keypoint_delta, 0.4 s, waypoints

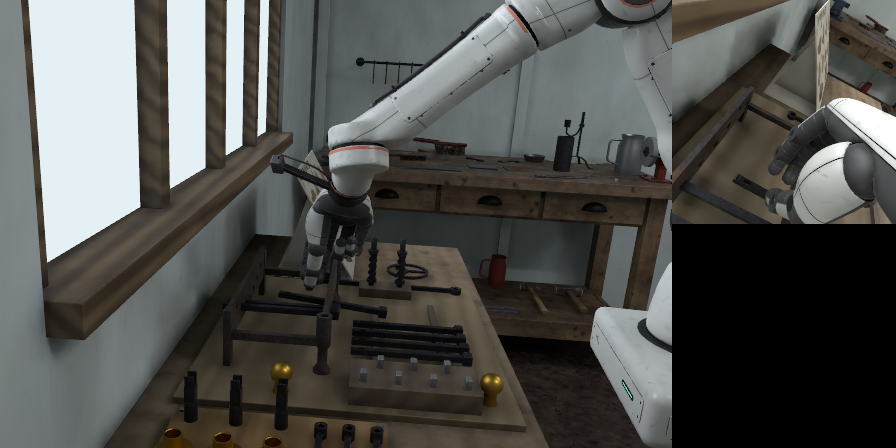R -23 366 1019, -19 98 1, 6 0 100, 15, tips 21 48 176, 34 84 178, 9 84 178, -14 57 94, -30 55 84. Base. Camera 481, 1 26 97, 100 -5 0

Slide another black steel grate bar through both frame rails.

R501534500497500500497500500t500500500i500500500m500500500r500500499l500500500 B500500500
